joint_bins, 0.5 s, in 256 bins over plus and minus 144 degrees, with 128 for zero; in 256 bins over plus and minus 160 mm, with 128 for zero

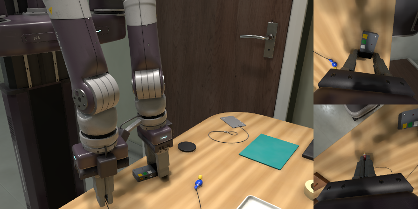R joints -8 53 44 63 0 21 24, 463 -130 42, -1 0 -100, 27 96 0, 5. L joints -24 57 45 60 -18 20 116, 431 50 17, 2 11 -99, -97 26 1, 48. Torso joints 823. Camera 875 -372 433, -67 64 -38, 69 73 0

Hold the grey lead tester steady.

128 128 128 128 128 128 128 0 142 128 135 119 182 140 64 130 128
